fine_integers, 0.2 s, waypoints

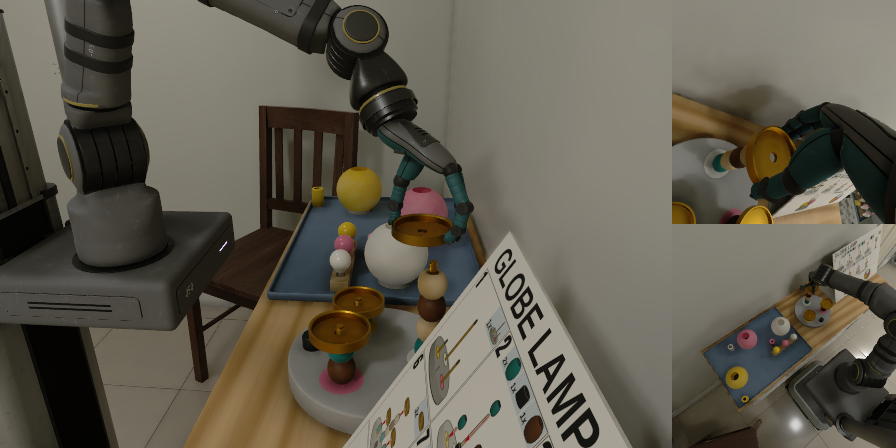R 512 -140 200, -8 -12 -99, 83 -55 0, 63, tips 13 1 105, 18 76 105, 3 77 105. Base. Camera 479 -659 410, -12 92 -38, 99 12 -3
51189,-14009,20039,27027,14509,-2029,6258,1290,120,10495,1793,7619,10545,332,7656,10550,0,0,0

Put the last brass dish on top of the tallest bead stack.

52392,-15275,18533,26876,14695,-2044,4801,1369,1679,10552,1749,6571,10582,345,7154,10531,4,-8,0
